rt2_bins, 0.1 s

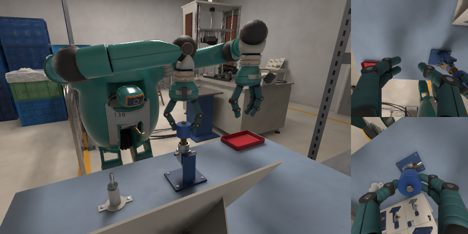R 455 97 197, 0 0 -100, 47 89 0, 39, tips 0 -29 145, 12 27 146, -12 28 146. L 529 284 236, 0 0 -100, -1 -100 0, 36, tips 0 27 146, 12 -26 147, -12 -26 147. Base. Camera 940 -181 424, -84 43 -33, 46 89 -1

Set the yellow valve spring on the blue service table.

0 124 114 132 128 129 125 206 128 128 128 128 128 128 128 128 128 126 122 126 128 128 128 182 128 128 128 128 128 128 128 128 128 128 128 128
